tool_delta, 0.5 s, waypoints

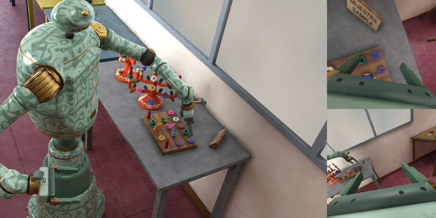R -161 970 777, 94 21 27, 25 12 -96, 110. L 325 1173 1394, 33 93 -15, -12 -12 -99, 110. Base. Camera 2112, 9 61 79, 99 -15 0

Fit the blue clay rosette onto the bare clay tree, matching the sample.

R500500500 L510491501506502522500 B500500500
